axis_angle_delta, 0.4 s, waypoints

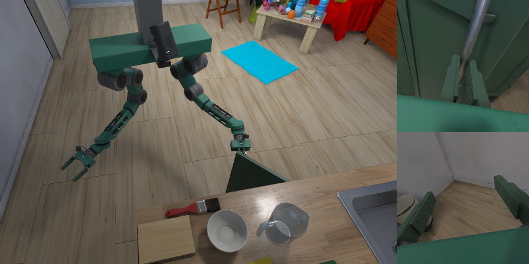R 264 -597 177, 49 -85 -19, -86 -50 0, 104. L 563 320 226, 94 -31 -12, -32 -95 0, 12. Base. Camera 1129 -215 1333, -59 26 -76, 37 93 3

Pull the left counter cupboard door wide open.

right position: 0.0 0.0 0.0
left position: -3.2 10.9 0.0; rotation: 0.03 0.08 -1.00 4.0; gripper: 0.0
base: 0.0 0.0 0.0
